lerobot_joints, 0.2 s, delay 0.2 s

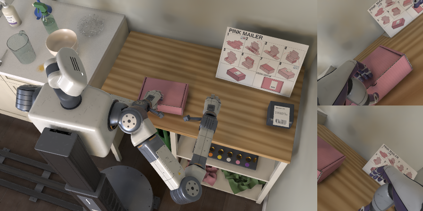R joints -53 44 40 120 65 -27 -9, 378 -479 939, 37 2 -93, 93 3 37, 89, tips 15 -5 124, 22 99 125, 4 99 125, -13 100 122, -27 97 106. L joints 40 -10 -93 92 -11 -95 84, 386 -212 884, 26 -5 -96, -95 17 -26, 44, tips 15 -18 124, 21 -75 126, 4 -78 125, -13 -77 121, -28 -79 109. Torso joints 769. Base. Camera -504 -559 2399, 49 19 -85, 26 -96 -7
{"right_j1.pos": -52.7, "right_j2.pos": 44.3, "right_j3.pos": 39.8, "right_j4.pos": 120.5, "right_j5.pos": 65.1, "right_j6.pos": -27.2, "right_j7.pos": -9.4, "right_grip.pos": 93, "right_thumb_x.pos": 15.0, "right_thumb_y.pos": -5.1, "right_thumb_z.pos": 124.2, "right_index_x.pos": 21.5, "right_index_y.pos": 98.9, "right_index_z.pos": 124.9, "right_middle_x.pos": 4.3, "right_middle_y.pos": 99.0, "right_middle_z.pos": 125.1, "right_ring_x.pos": -13.1, "right_ring_y.pos": 99.6, "right_ring_z.pos": 121.7, "right_little_x.pos": -27.5, "right_little_y.pos": 97.3, "right_little_z.pos": 106.0, "left_j1.pos": 40.2, "left_j2.pos": -10.1, "left_j3.pos": -92.7, "left_j4.pos": 92.4, "left_j5.pos": -11.4, "left_j6.pos": -94.6, "left_j7.pos": 84.2, "left_grip.pos": 45, "left_thumb_x.pos": 15.1, "left_thumb_y.pos": -17.6, "left_thumb_z.pos": 124.5, "left_index_x.pos": 20.7, "left_index_y.pos": -74.7, "left_index_z.pos": 125.6, "left_middle_x.pos": 4.4, "left_middle_y.pos": -77.7, "left_middle_z.pos": 125.3, "left_ring_x.pos": -12.6, "left_ring_y.pos": -76.8, "left_ring_z.pos": 121.5, "left_little_x.pos": -27.8, "left_little_y.pos": -78.5, "left_little_z.pos": 109.0, "t1.pos": 768.8, "forward.pos": 0.0, "left.pos": 0.0, "turn_left.pos": 0.0}

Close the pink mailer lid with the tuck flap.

{"right_j1.pos": -52.8, "right_j2.pos": 44.2, "right_j3.pos": 39.9, "right_j4.pos": 120.6, "right_j5.pos": 65.0, "right_j6.pos": -27.3, "right_j7.pos": -9.4, "right_grip.pos": 93, "right_thumb_x.pos": 14.9, "right_thumb_y.pos": -5.1, "right_thumb_z.pos": 124.1, "right_index_x.pos": 21.5, "right_index_y.pos": 99.0, "right_index_z.pos": 124.9, "right_middle_x.pos": 4.3, "right_middle_y.pos": 98.8, "right_middle_z.pos": 125.1, "right_ring_x.pos": -13.0, "right_ring_y.pos": 99.7, "right_ring_z.pos": 121.7, "right_little_x.pos": -27.5, "right_little_y.pos": 100.4, "right_little_z.pos": 104.3, "left_j1.pos": 41.5, "left_j2.pos": -10.7, "left_j3.pos": -90.4, "left_j4.pos": 95.7, "left_j5.pos": -10.0, "left_j6.pos": -98.1, "left_j7.pos": 81.5, "left_grip.pos": 44, "left_thumb_x.pos": 15.2, "left_thumb_y.pos": -17.0, "left_thumb_z.pos": 124.4, "left_index_x.pos": 21.6, "left_index_y.pos": -76.8, "left_index_z.pos": 125.4, "left_middle_x.pos": 3.3, "left_middle_y.pos": -74.7, "left_middle_z.pos": 125.2, "left_ring_x.pos": -12.5, "left_ring_y.pos": -76.3, "left_ring_z.pos": 121.4, "left_little_x.pos": -27.8, "left_little_y.pos": -78.7, "left_little_z.pos": 109.0, "t1.pos": 768.5, "forward.pos": 0.0, "left.pos": -0.2, "turn_left.pos": 0.0}
